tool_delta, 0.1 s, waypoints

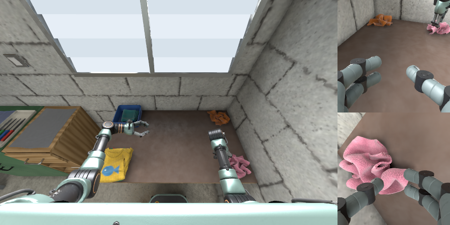R 365 766 257, 45 88 -19, -73 48 49, 26, tips 0 -22 146, 12 21 147, -12 21 146. L -152 668 411, 92 34 20, 21 0 -98, 32, tips 0 25 146, 12 -24 146, -12 -24 146. Base. Head 0 50. Camera 858, 0 77 64, 100 0 0

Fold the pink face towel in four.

R500514500506504462501t500500499i500500500m500501500 L500499500500499501501t500500500i500500500m500501500 B500500500 E500495
